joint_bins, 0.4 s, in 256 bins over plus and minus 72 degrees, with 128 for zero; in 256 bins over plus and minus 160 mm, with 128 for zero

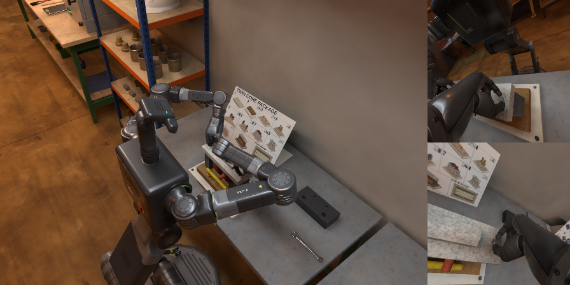R joints 105 28 -98 130 65 -97 115, 374 -74 1055, 0 0 -100, 97 -24 0, 5, tips 13 32 123, 16 61 124, 7 45 63, -10 43 56, -22 42 51. L joints 88 45 -81 98 126 -96 -87, 365 164 1055, 0 0 -100, 81 59 0, 5, tips 14 -34 123, 16 -62 124, 7 -45 63, -10 -43 56, -22 -42 51. Torso joints 342. Base. Camera -286 -828 2185, 40 60 -69, 83 -56 0

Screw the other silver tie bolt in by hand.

126 145 129 134 120 156 83 19 128 127 128 128 128 128 128 128 128 128 128 128 128 128 128 126 142 130 140 124 152 162 31 129 131 129 127 125 128 128 128 134 128 129 133 128 130 133 128 128 128 128
